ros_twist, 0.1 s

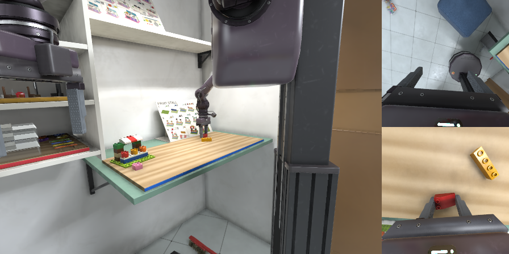R 252 -664 29, 0 0 -100, 44 90 0, 47. L 347 350 260, 0 0 -100, 0 -100 0, 110. Base. Camera 100 560 308, 19 -97 -17, -98 -19 -4

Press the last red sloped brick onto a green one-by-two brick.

right_twist: {linear: {x: 0.000, y: 0.000, z: 0.000}, angular: {x: 0.00, y: 0.00, z: 0.00}}
right_gripper: {position: 0.037}
left_twist: {linear: {x: 0.000, y: 0.000, z: 0.000}, angular: {x: 0.00, y: 0.00, z: 0.00}}
left_gripper: {position: 0.110}
cmd_vel: {linear: {x: 0.000, y: 0.000}, angular: {z: 0.00}}
